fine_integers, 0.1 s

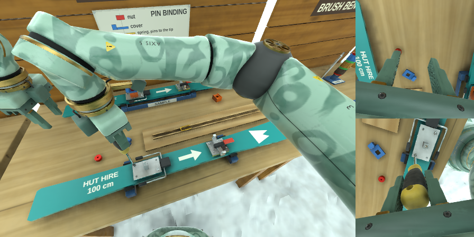R 334 145 220, 2 -1 -100, -68 -73 0, 33. L 426 391 196, 0 1 -100, 100 2 0, 46. Base. Head 0 49. Camera 152 -1 507, 66 0 -75, 0 -100 0
33412,14523,22027,29199,-11476,336,3280,42605,39070,19625,-21954,-22325,-124,4637,0,0,0,10,8502

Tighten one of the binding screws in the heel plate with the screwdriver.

33279,14546,20389,25221,-18460,54,0,42772,39153,19529,-21950,-22319,-99,4637,-5,-3,-1,10,8503
